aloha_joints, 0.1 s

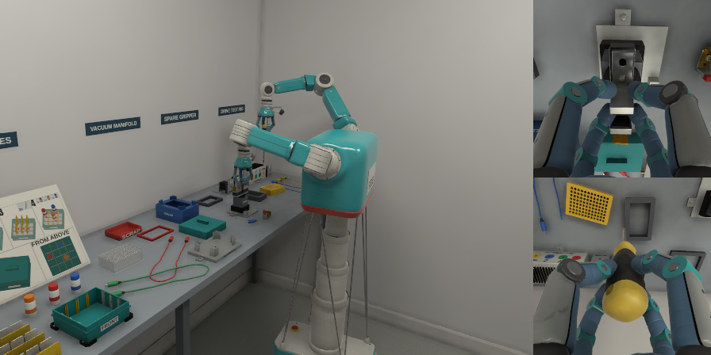R joints 142 57 -132 88 -39 78 170, 470 -257 1212, 1 -1 -100, 75 66 0, 23, tips 0 -15 123, 20 0 122, 0 21 122, -19 0 122. L joints 104 22 -94 76 -72 75 -70, 472 2 997, 1 3 -100, -77 -64 -2, 18, tips 0 16 123, 16 0 123, 0 -16 124, -16 0 123. Torso joints 478. Base. Camera -329 1670 1549, 36 -89 -27, -92 -39 4
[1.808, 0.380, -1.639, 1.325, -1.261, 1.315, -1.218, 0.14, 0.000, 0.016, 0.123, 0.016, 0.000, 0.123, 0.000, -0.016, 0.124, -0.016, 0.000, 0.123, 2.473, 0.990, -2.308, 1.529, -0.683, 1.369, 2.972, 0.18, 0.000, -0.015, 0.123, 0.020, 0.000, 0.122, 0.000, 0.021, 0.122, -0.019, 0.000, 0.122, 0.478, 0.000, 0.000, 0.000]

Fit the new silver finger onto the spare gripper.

[1.807, 0.380, -1.640, 1.325, -1.262, 1.315, -1.218, 0.25, 0.000, 0.023, 0.123, 0.023, 0.000, 0.123, 0.000, -0.023, 0.124, -0.023, 0.000, 0.123, 2.474, 0.990, -2.308, 1.529, -0.683, 1.370, 2.972, 0.06, 0.002, 0.014, 0.103, -0.022, 0.000, 0.083, 0.007, -0.020, 0.088, 0.016, 0.000, 0.094, 0.478, 0.000, 0.000, 0.000]
